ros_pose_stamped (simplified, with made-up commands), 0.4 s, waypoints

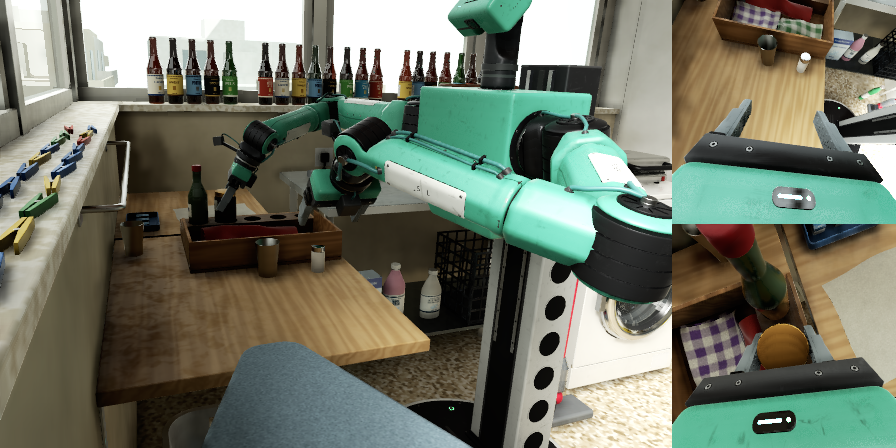R 566 -446 98, 49 -11 -86, -21 -98 1, 57. L 475 87 198, -4 -71 -71, -100 6 0, 89. Camera 828 925 450, -38 -88 -28, -92 39 3
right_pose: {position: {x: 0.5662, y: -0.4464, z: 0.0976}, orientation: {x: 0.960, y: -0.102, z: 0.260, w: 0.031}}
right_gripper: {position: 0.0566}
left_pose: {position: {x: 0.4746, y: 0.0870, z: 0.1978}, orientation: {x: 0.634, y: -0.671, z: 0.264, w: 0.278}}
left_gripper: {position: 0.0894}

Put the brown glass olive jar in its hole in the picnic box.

right_pose: {position: {x: 0.5655, y: -0.4464, z: 0.0954}, orientation: {x: 0.960, y: -0.102, z: 0.261, w: 0.031}}
right_gripper: {position: 0.0466}
left_pose: {position: {x: 0.4744, y: 0.0872, z: 0.1979}, orientation: {x: 0.634, y: -0.671, z: 0.265, w: 0.278}}
